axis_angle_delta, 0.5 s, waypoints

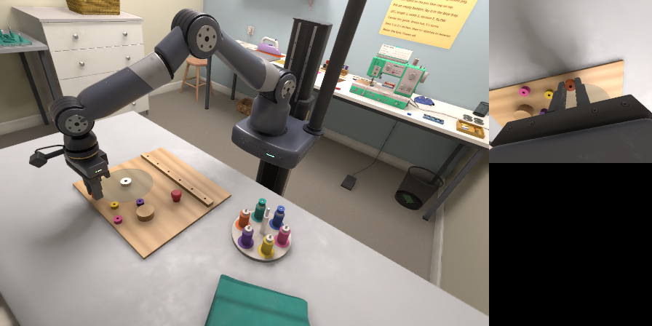R 655 -191 39, -1 0 -100, -4 -100 0, 19. Base. Camera 889 354 546, -72 -37 -58, -54 83 14

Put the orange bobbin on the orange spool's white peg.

position: -3.0 6.4 7.0; rotation: 0.01 -0.21 0.98 0.5; gripper: 1.3
base: 0.0 0.0 0.0
